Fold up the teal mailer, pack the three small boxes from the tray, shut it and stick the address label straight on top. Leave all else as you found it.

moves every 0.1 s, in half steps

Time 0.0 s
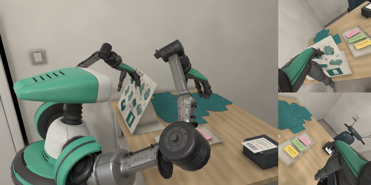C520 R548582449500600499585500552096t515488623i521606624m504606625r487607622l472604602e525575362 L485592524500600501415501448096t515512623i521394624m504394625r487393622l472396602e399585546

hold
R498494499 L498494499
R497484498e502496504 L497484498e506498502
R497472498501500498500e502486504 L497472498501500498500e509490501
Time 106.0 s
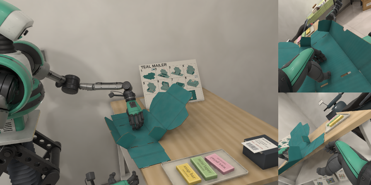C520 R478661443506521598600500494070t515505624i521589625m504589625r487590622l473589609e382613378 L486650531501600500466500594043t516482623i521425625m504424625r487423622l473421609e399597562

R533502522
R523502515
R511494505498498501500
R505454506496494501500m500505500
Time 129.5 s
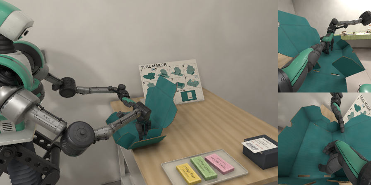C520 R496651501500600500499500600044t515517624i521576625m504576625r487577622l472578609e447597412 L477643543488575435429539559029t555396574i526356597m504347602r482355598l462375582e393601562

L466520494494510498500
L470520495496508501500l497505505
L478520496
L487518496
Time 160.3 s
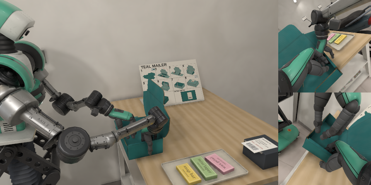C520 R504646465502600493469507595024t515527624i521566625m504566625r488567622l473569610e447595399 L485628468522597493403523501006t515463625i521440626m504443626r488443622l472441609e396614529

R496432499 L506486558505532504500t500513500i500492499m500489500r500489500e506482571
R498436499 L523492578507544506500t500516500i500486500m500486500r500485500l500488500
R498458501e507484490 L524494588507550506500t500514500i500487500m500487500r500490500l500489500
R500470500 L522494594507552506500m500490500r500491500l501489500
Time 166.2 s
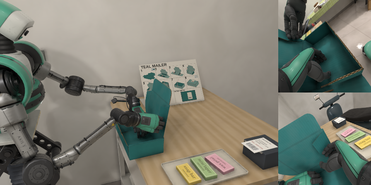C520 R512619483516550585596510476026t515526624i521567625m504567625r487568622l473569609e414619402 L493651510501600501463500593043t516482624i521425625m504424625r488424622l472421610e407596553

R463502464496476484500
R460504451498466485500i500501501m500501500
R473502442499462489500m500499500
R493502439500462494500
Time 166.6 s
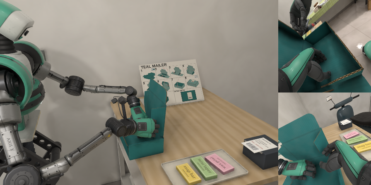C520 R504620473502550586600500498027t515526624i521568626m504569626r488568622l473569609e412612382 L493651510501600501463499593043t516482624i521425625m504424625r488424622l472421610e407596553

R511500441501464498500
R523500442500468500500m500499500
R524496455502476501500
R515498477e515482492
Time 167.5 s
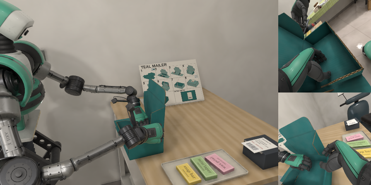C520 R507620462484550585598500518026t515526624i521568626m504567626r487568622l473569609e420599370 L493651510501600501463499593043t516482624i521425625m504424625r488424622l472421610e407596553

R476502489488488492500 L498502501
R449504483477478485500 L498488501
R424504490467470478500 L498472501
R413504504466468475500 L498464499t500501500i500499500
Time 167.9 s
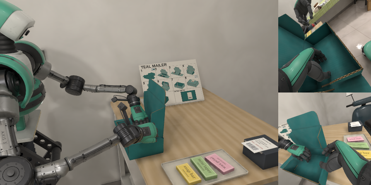C520 R498621459479563575595494531026t515526624i521568626m504567626r487568622l473569609e418595363 L493648510500600501463499593043t515482624i521424625m504424625r488424622l472421610e407596554

R441502508476478482500 L498476501
R476502512488488492500 L499484502498500499500t500503500i500497500m500498500r500497500l500497500
R487498544483482489500 L499454502490498497500t500508500i500492500m500492500r500492500l500493500
R483498580471470479500 L493416504483496493500t500513500i500488500m500487500r500487500l501490500
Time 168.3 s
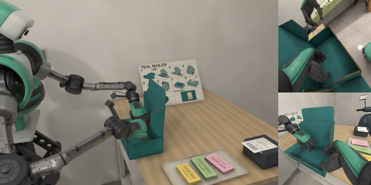C520 R490622461477574564590490543026t515526624i521568626m504567626r487568622l473569609e419592362 L492644510501600499463501593046t515484624i521422625m504423625r488422622l472420610e406595556

R489504601464466473500 L472402517478494489500i500490500
R502518601462466472500 L449414531476492491500
R519542583462466472500 L428442547476492491500l500497499
R531564563462466472500 L412470557478494491500e391510566
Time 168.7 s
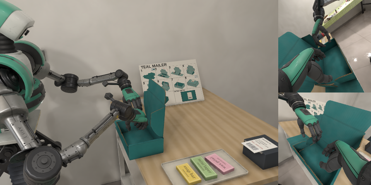C520 R489627482481592534572489569026t515526624i521568626m504567626r488568622l473569609e433598379 L484624515510598483459520589070t515496624i521411625m504411625r488410622l473410609e393596567

R533582545460464472500 L405490562478494491500
R525588535462466472500 L407498560477492493500
R518576524469472476500 L426512551472482502500
R512558516478478481500 L451524540467474513500
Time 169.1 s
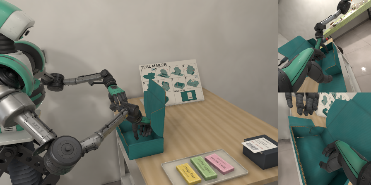C520 R495642488493599507553497585026t515526624i521568626m504567626r488568622l473569609e441599394 L467623525516594470457534583070t515496624i521411625m504411625r488410622l473408608e369597577

R508540507489488488500 L460534536459466519500
R504528501 L460538538456460521500
R501522498 L455540541454458522500
R498518499 L453540540454458522500
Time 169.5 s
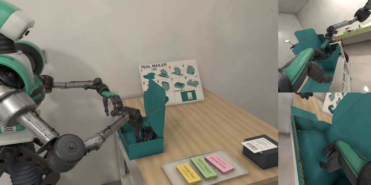C520 R497650489500600500547500588026t515526624i521568626m504567626r488568622l473569609e441600396 L457630532516582445430549552070t515496624i521411625m504411625r488410622l473408608e352599576

R498520499 L453540540454458522500
R498520499 L453540538454458522500e426508468
R499522498 L453542538454460522500
Ri500501500 L456544537456460522500
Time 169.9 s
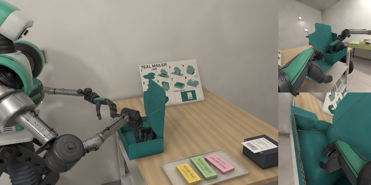C520 R497651490500600501547499588026t515526624i521567625m504567626r488568622l473569609e441600397 L448637540525563426413548512070t515496624i521411625m504411625r488410622l473408608e336601569

L459546534456460522500
Rm500501500 L464552531454458522500
L472558525455458520500
Rt501501501 L480564517455458520500
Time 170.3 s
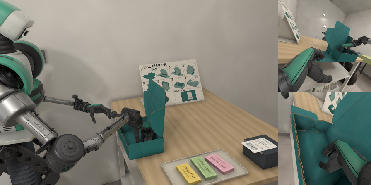C520 R497651490500600500547500588026t515526624i521567625m504567625r488568622l473569609e441600397 L440646546540542419410532472070t515496624i521411625m504411625r488410622l473408608e326605557

Ri500502500 L491566508454460522500
L501566502456462521500
L504556499464468516500e502526442
Ri500499500 L504542499473476513500
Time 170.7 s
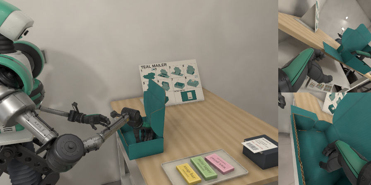C520 R497651490500600500547500588027t515526625i521568625m504568625r488568622l473569609e441600397 L440658547558524422419507442070t515496624i521411625m504411625r488410622l473408608e324610545

L504522499485486508500
hold
hold
L502500501
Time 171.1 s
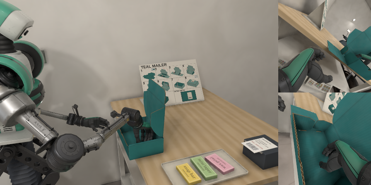C520 R497651490500600500547500588026t515526625i521567625m504568625r488568622l473569609e441600397 L440661547562520424422500437070t515496624i521411625m504411625r488410622l473408608e325611542

hold
hold
L504500501
hold
Rt501501500 L504500501
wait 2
L521500492
L540500485
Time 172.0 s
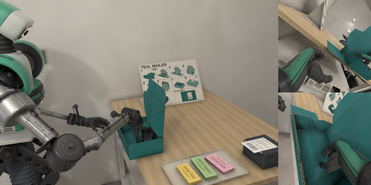C520 R497651490500600500547500588026t515526624i521567625m504568625r488568622l473569609e441600397 L442660547562521424422500437070t515496624i521411625m504411625r488410622l473408608e325612542

L547500481
L542502483
Rt501501500 L528502490
L514494496501500502500
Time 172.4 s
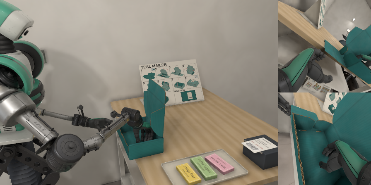C520 R497651490500600500547500588026t515526624i521567625m504568625r488568622l473569609e441600397 L450660543562520424422500437070t515496624i521411625m504411625r488410622l473408608e331614542

L504456499505504504500
Ri500501501 L505422497508508502500
Rm500499500 L509426490516512494500e481470549
L512452487523516484500
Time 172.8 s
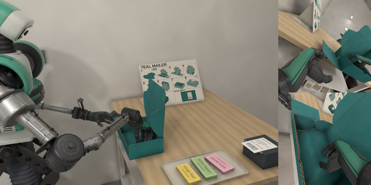C520 R497651490500600500547500588026t515526624i521566625m504568625r488568622l473569609e441600397 L450649542558526423419504441070t515496624i521411625m504411625r488410622l473408608e326609550

R497522497 L515468486527518479500
Ri501502500 L517472486528518475500i501500500
Rm500501500 L522476488530524467500
Rt501502500 L528482490535530460500
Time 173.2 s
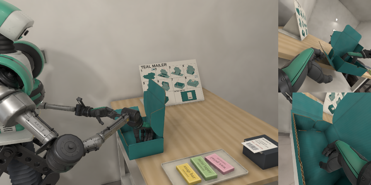C520 R497651490500600500547500588026t515526624i521567625m504567625r488568622l473569609e441600397 L453643539552532421415530456070t515496624i521411625m504411625r488410622l473408608e330612548

L533484489537532459500
L533484489537532459500e567518512
L536486490533532460500e573512520
L537488494526530462500
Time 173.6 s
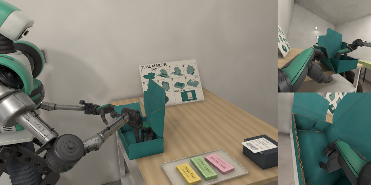C520 R497651490500600500547500588026t515526624i521567625m504568625r488568622l473569609e441600397 L458640537545538419421559484070t515496624i521412625m504411625r488410622l473408608e345616550

Ri500501500 L539488495523530465500i501498500
L539488495522530467500
L540488493524530468500
L542488493525530466500
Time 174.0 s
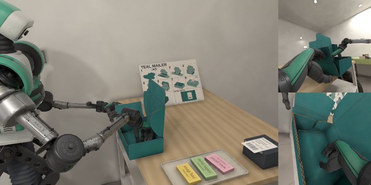C520 R497651490500600500547500588026t515526624i521567625m504568625r488568622l473569609e441600397 L466638536536542417441580514070t515496624i522412626m504411625r488410622l473408608e362617553

Ri499501501 L548484487525532464500
L556482481524536461500i499497499
L559478476525536459500
L557478475525534464500t500498500i499501500m500502500r500502500l500502501
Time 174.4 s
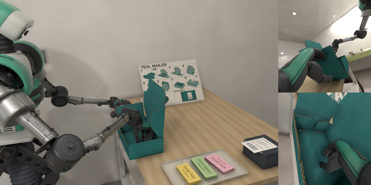C520 R497651490500600500547500588026t514526624i521567626m504568625r488568622l473569609e441600397 L475634533528547416472588540071t515496624i521410625m504411625r488410622l473408608e386610555

L538478471523522480500t500495500i500503500
Ri500502500 L516480465518510495500t500490500i500506501m500503500
L503482463515502505500t500499500i500500501m500501500
L503482461513498506500t500503500i500498500
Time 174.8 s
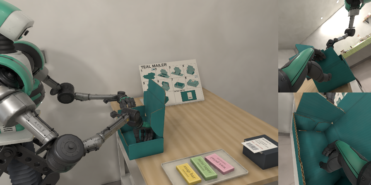C520 R497651490500600500547500589026t515526624i521567625m504568625r488568622l473569609e441600397 L480630526524556421484583554060t515489624i521416626m504413625r488412622l473410609e392607555

L514494454513498506500e487506500
Ri501502501 L523506450512500503500i500496499
L520508466508500502500
L510506486i500500501m500498501
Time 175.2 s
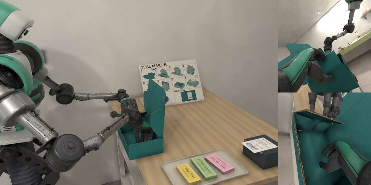C520 R497651490500600500547500588026t515526624i521567625m504568625r488568622l473569609e441600397 L482630519523563426482578560068t516496624i521412625m504414625r488412622l473410609e391608554

Li500501500m500498501
Lt499497500i500501500m500498501
L506506493500500500500t499500501i500497500m500494501r500497500l500497499
Rt502503500i500503500 L509514492506500502500t499504500i500494500m500491500r500494500l500495498
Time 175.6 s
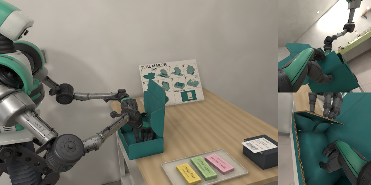C520 R497651490500600500547500588026t515526624i521567626m504568625r488568622l473569609e441600397 L482630519523563426482577561068t516496624i521412625m504413625r488412622l473410609e391608554

L512524489511502505500m500491500
L512530489513502506500t499502500m500493500
Rt502502501 L514528489517502507500t500499500i500502500m500501500r500502500l499500500
L514528489533500510500t500491501i500504500m500503500r500505500l499502501
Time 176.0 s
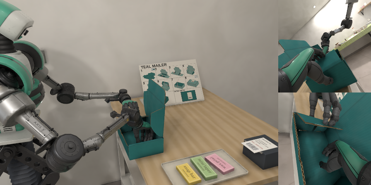C520 R497651490500600500547500588026t515527624i521568625m504568625r488568622l473569609e441600397 L484634517520570431480572567083t515503624i521407625m504402625r488406622l473407608e393607554

L516526488544500513500t500488501i500505501m500504500
Ri500499500 L514524489540500512500t500489501
Rt502501500i500498500 L512520493531500509500
L510520495525500507500
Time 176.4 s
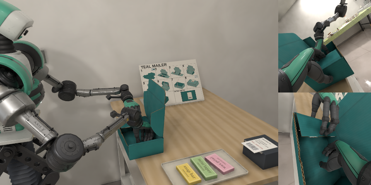C520 R497651490500600500547500588026t515527625i521568625m504568625r488568622l473569609e441600397 L486639516513588455475547584074t516497624i521410626m504406625r488411622l472409609e395604557

L509518497523500507500
L509518498521500506500
Rt502501500 L506516500521500506500
L506514500521500506500t499494500i500503500m500502500r500502500l500502500
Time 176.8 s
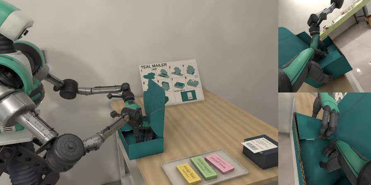C520 R497651490500600500547500588026t515527625i521568625m504568625r488568622l473569609e441600397 L487642516509595469473532591071t516495625i521411626m504406625r488411622l472409609e397602557

Rt502501499 L506514502521500506500i500504500
L505516504521500506500m500503500r500502500
Ri500499500 L505514504521500506500t499495500i499504500m500503500r500503500l500502500
L503514503521500508500i499505500m500503500
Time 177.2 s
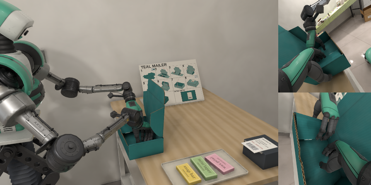C520 R497651490500600500547500588027t515526624i521567625m504568625r488568622l473569609e441600397 L487645517506598482472519594066t516491625i522413626m504409625r488413622l472412609e399600558

L503512505521500506500t500496500i500505500m500503500r500503500l500503500
Rt501503500i500498500m500499500 L501510504517500505500t500496500i500505500m500503500r500503500l500503500
Rt501507499i500496499m500498499 L501508504513500504500t500495500m500503500r500504500l500503500
Rt501509498i500495499 L501506504512500503500t500495500i500504500m500503500r500504500l500503500
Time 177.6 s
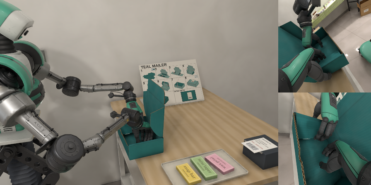C520 R497651490500600501547499588026t515526624i521567625m504567625r488568622l473569609e441600397 L487647518501600496472505596056t515486625i521417626m504413625r488418622l472416609e401598558

L501506504512500503500t500495499i500505499m500504499r500504500l500503500
Rt501507499m500499500 L501506504512500503500t500495499i500505499r500504500l500503500
Ri500499500 L503506505512500503500i500506500m500504500r500504500l500503500
R497520497498500501500t500503500 L502506509508500502500t500496500i500506500r500501500l500503500
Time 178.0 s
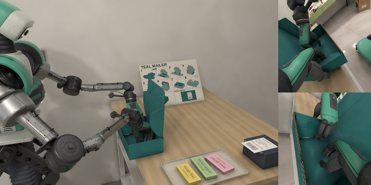C520 R497651490500600501547499588019t515530623i521563624m504565624r488568622l473569609e441600397 L486647519499600503471497596048t515481624i521419625m504417625r488421622l472420609e403597558

Rt500501500i500501500 L500506513m500503500r500501500l500503500
Ri500501500m500501500 L502506515501500502500t500496500i499506500m500503500r500501500l500503500
Rt500499501i500502501 L502504513m500503500l500503500
Rt500498501 L503502509502500501500t500497499i500506499m500503500l500503500
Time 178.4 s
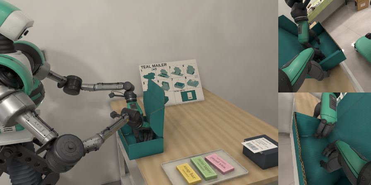C520 R497651490500600500547500589019t515531623i521564624m504566624r488568622l473569609e441600397 L486648522498600506472494596040t516477624i521423626m504421625r488423622l472424609e403597558

Rt500499501 Lt500497499i500506499m500503500r500502499l500503500
Rt500498501 L501502502t500497500i500506499
Rm500501501 Lm500502500l500502500
Rt500497501i500503501 Lt500498500i500505500m500502500
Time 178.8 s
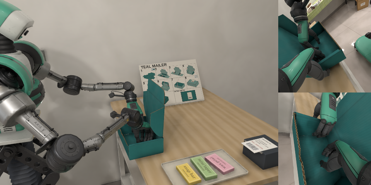C520 R497651490500600500547500589019t515531623i521563625m504566625r488568622l473569609e441600397 L486648522498600506471493596034t516474624i521425625m505424625r488425621l472427609e403597558

Li500506500m500502500l500502500
Lt500498500m500503500l500502500
Lt500498500i500506499l500502500
Lt500498500i500506499m500502500l501502500
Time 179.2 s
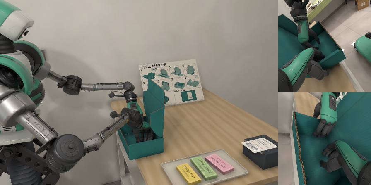C520 R497651490500600500546500589019t515530623i521563625m504566625r488568622l473569609e441600397 L486648522498600506471493596029t516471623i521428626m505426625r488425621l472429609e403597558

Lt500498500m500502500l501502500
Li500506499m500502500l500502500
Ri500504501 Lt500497499i500507499m500503499
L501498504492500498500t500496499l500501500
Rt500496501 L500496508485500495500t500495499i499508499m500503500l500501500
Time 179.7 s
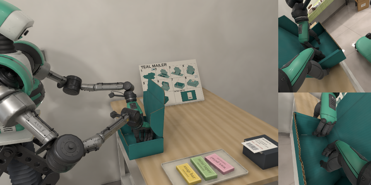C520 R497651490500600500546500589019t515530623i521563625m504566625r488568622l473569609e441600397 L486648522499600505471495596027t516470623i521429626m505428625r488425621l472432609e402597558

L499494510481500494500t500493499m500503500
L501494511481500494500t500493498i499509498m500504499l500501500
L502494509480500496500t500492498i500510498m500505499r500501500l500502500
L502492509483500495500t501492498i500512498m500505499
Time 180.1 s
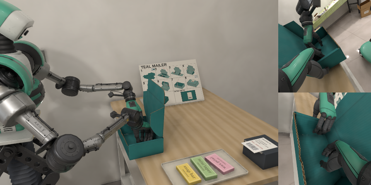C520 R497651490500600500546500589019t515530623i521563625m504566625r488568622l473569609e441600397 L486647523503599489472511595021t516466623i521431626m505430625r488425621l472433609e400599559

L500496506488500497500t501491498m500505499
Lt501490497i500513497m500506499r500501500
L503498505t501488496i500514496m500507498
Lt501487496i499515496r500502500
Lt501486495m500507498l501502500
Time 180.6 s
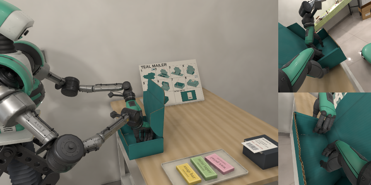C520 R497651490500600500546499589019t515530623i521563625m504566625r488568622l473569609e441600397 L486647523504599486472514595020t516466623i522431626m504431625r488426621l472433609e399599559

Lt501485495i499516496
Lt501484494i500516495m500508498r500502500
L501498502502498501500t502483494i500517495l500502500
L502502501512498503500t502482493m500508497r500502500e506490508
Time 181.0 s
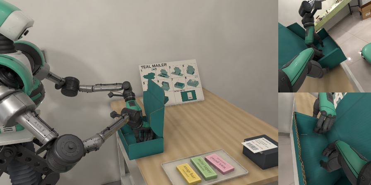C520 R497651490500600500546499589019t515530623i521563625m504566625r488568622l473569609e441600397 L486647523504599487472513595019t516466623i522432626m504431626r488429621l472434609e399599559

L503506497521500506500t502480492r500502500
L504512493527500508500t502479491i499518494m500508497l500502500
L504514493527500508500t502478491r500502500
L503516497519500508500t502475490r500502500l500502500
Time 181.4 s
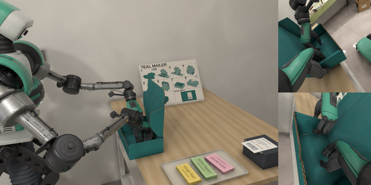C520 R497651490501600500546499589019t515531623i521564625m504566625r488568622l473569609e441600397 L486647522499600504471496596019t516468624i522434625m504433624r488431621l472436609e402596560

Lt503473488m500506499r500502500l500502499
hold
Lt503471488r500502500
L501514502
L501512504496500499500
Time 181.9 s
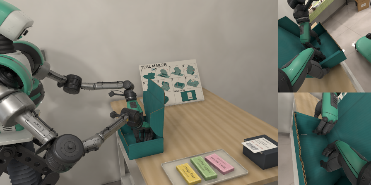C520 R497651490501600500547499589019t515531623i521564625m504566625r488568622l473569609e441600397 L486647522499600505471495596019t516468624i522434625m504433624r488433621l472438608e403596559

L500510506488500497500m500505499r500502500
L500506508484500497500
L499504510482500497500
L499502510482500497500t502473488r500504499
